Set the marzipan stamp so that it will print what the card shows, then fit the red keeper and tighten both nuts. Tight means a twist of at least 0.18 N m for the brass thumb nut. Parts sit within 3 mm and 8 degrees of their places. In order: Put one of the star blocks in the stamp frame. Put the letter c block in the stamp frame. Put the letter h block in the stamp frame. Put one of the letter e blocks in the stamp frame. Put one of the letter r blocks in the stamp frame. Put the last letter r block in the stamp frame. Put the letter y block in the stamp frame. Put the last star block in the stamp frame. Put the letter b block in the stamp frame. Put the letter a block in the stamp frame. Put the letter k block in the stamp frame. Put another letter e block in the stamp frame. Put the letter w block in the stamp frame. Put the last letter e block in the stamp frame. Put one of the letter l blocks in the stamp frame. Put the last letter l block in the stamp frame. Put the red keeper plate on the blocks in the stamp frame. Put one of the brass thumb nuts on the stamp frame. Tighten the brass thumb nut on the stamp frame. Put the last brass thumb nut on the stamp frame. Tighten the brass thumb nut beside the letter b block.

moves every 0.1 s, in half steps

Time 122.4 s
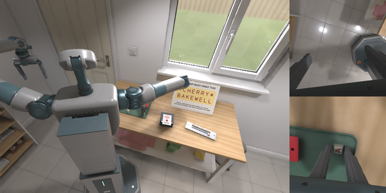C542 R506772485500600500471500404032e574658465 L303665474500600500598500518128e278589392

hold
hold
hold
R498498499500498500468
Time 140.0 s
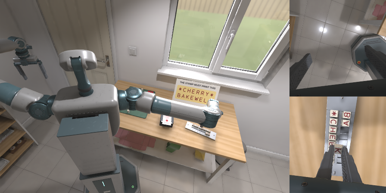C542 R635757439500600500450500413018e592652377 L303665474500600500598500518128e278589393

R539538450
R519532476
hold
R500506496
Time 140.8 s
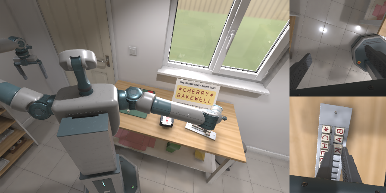C542 R641763432500600500453500412018e591655377 L303665474500600500598500518128e278589393

hold
R496496498
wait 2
R498498499
hold
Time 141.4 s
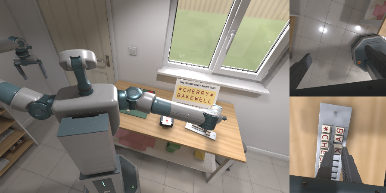C542 R640763432500600500453500412018e591655376 L303665474500600500598500518128e278589393

hold
R498512499
R498524499502498501500
R500530500
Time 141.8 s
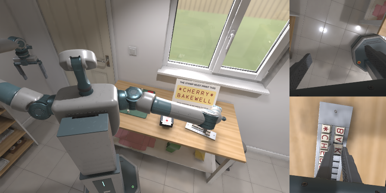C542 R640766433500600500453500412018e591656377 L303665474500600500598500518128e278589393

R501526498
R499520497
R499516497
R498512499
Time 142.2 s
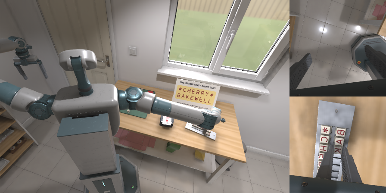C542 R640769433500600500454500411018e591658379 L303665474500600500598500518128e278589393

R499510497
R499506497
hold
hold
hold
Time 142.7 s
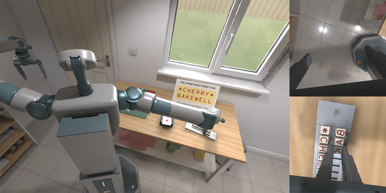C542 R640770433500600500454500411018e592658380 L303665474500600500598500518128e278589393

R499504497500500500510
R499504497500500500506
hold
R500498500
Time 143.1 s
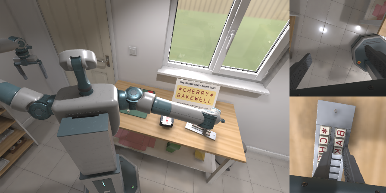C542 R640771432500600500453500411024e592659380 L303665474500600500598500518128e278589393

R498492499
R496472503
R489452508e499482484
R470442536500502500500
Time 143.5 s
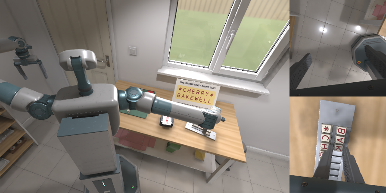C542 R640766434500600500454500411024e592657379 L303665474500600500598500518128e278589393

R448448566500504500500
R428464593500508500500e509476531
R418480604500512500508e511486548
R413490608500514500500e511494557
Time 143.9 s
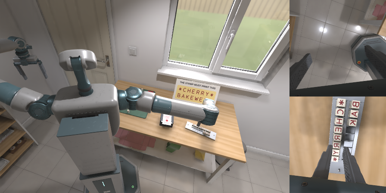C542 R630761447501600500450500413026e593653382 L303665474500600500598500518128e278589393

R413494608502516501500
R412494606502516501500
R410494602501516503500
R406494600499516502500e506496581
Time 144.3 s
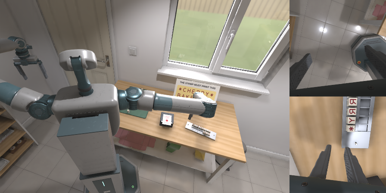C542 R613760468500600500441500419032e595651394 L303665474500600500598500518128e278589393

R403496599500516500500e503500582
R401496598500516500500e500496588
R399496592502516501500e498484596
R396496590502516501500
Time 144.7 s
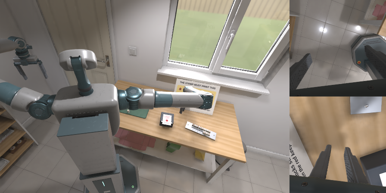C542 R596760485500600500433500425032e595650409 L303665474500600500598500518128e278589393

R393498587502516501500
R389500585502514501500
R389500585500514500500
R388500582500516500500
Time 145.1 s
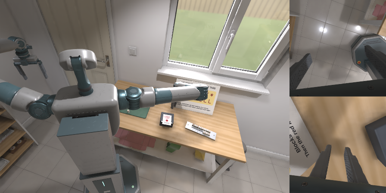C542 R580760498500600500428500431032e593648426 L303665474500600500598500518128e278589393

R388500582500516500500
R388500582502516501500
R388498582502516501500
R390498583502516501500e450498611
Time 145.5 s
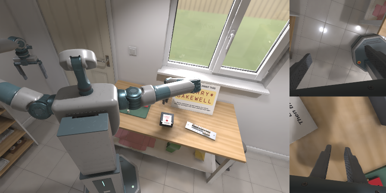C542 R559761514501600500421500439032e587649445 L303665474500600500598500518128e278589392

R391498586500516500500e442498614
R396498590500514500500e436494613
R396498593502516501500
R402494596502516501500
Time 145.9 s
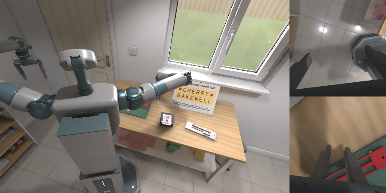C542 R541761530500600500415500447032e576648464 L303665474500600500598500518128e278589392

R404492597502516501500
R407494599500514500500
R408494601500516500500
R412492606502516501500e399512592
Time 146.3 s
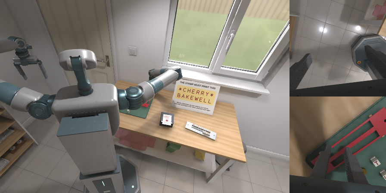C542 R525760547500600499411500455032e562650481 L303665474500600500598500518128e278589392

R416492608502514501500
R417490610503512499500
R420492609
R423502602
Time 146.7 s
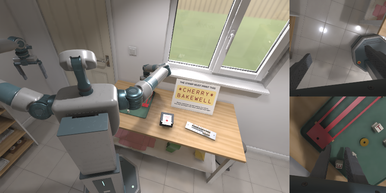C542 R511759567500600499408500461032e543653495 L303665474500600500598500518128e278589392

R433516592
R452528563502500501500
R475532536
R494524512
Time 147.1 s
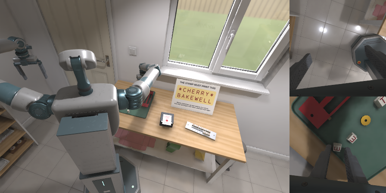C542 R503764577500600499408500462032e526661502 L303665474500600500598500517128e278589392

hold
hold
hold
R501498498
